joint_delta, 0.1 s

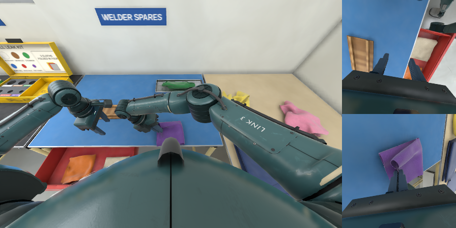R joints 76 -23 -114 52 82 -103 77, 398 57 833, 2 -58 -81, 3 -81 58, 2. L joints 25 61 -29 123 66 -97 -46, 376 295 908, 9 -5 -99, -100 0 -9, 55. Torso joints 416. Base. Head 0 52. Camera 105 0 1337, 62 0 -78, 0 -100 0

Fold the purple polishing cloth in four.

R501510509511500513500515 B500500500
